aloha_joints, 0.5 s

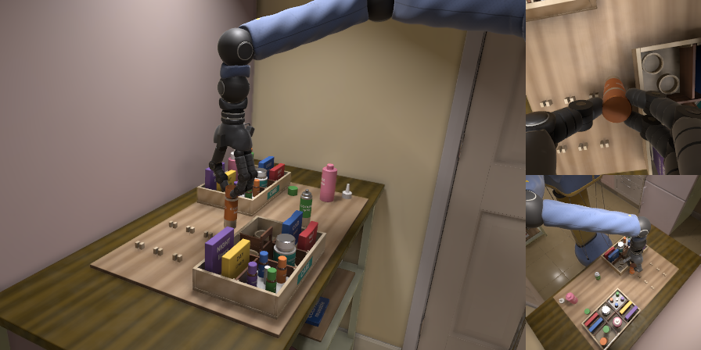R joints 98 33 -114 91 -70 5 -19, 832 -215 163, 0 -1 -100, -97 23 -1, 23, tips 0 -22 175, 15 24 177, -15 24 177. Torso joints 859. Base. Camera 330 689 568, 39 -86 -34, -90 -43 5
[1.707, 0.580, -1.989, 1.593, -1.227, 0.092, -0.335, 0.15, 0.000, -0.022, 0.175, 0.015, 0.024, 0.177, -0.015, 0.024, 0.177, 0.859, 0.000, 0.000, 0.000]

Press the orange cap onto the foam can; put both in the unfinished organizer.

[1.745, 0.698, -1.986, 1.814, -1.245, 0.044, -0.206, 0.05, 0.000, 0.012, 0.158, 0.015, -0.005, 0.165, -0.015, -0.004, 0.166, 0.859, 0.000, 0.000, 0.000]
